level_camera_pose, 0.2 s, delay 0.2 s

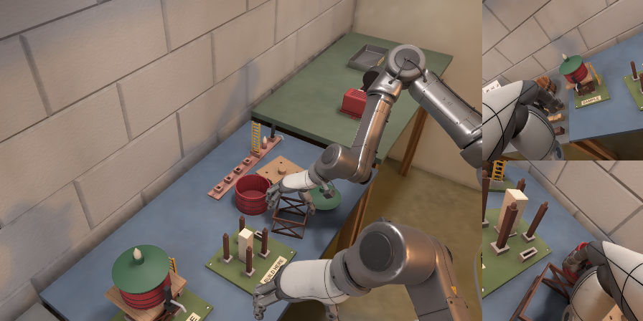R 141 896 838, -1 100 0, -95 0 31, 104, tips 9 -12 131, 25 114 134, 6 115 133, -11 115 131. L 93 639 370, 0 100 0, 97 0 -24, 104, tips 9 10 133, 25 -112 135, 6 -113 135, -11 -113 131. Base. Camera 969, 0 64 77, 100 1 0
R535724459499600500405500531104t500500500i500500500m500500500r500500500 L523660342500600500597500476104t500500500i500500500m500500500r500500500 B500500500

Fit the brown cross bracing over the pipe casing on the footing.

R535725459499600500405500531090t501509503i500490502m500492502r500487501
